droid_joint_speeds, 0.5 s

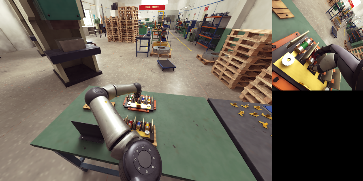R joints 105 34 -77 94 105 -43 -49, 163 -665 908, 0 7 -100, -1 -100 -7, 32, tips 13 17 104, 20 62 106, 6 62 106, -8 33 55. Torso joints 771. Base. Head -80 38. Camera 65 -86 1456, 14 -78 -62, -98 -17 0

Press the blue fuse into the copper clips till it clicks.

[0.05, -0.06, -0.15, 0.04, -0.09, -0.10, 0.07, 0.60, 0.000, 0.000, 0.000, 0.003, -0.006, -0.002, -0.002, -0.002, -0.002, 0.000, 0.000, 0.000, 0.000, 0.000, 0.000, 0.000, 0.00, 0.00]
